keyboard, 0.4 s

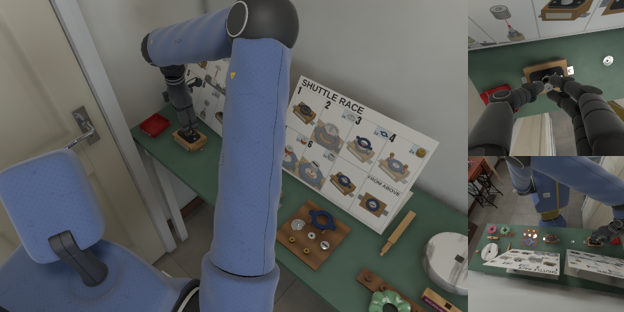R -221 844 884, 1 100 0, 48 0 -88, 6, tips 0 -15 176, 15 14 177, -15 12 178. Base. Camera 930, -5 76 65, 100 6 0

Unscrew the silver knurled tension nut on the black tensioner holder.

> a1 s3 q47 x6
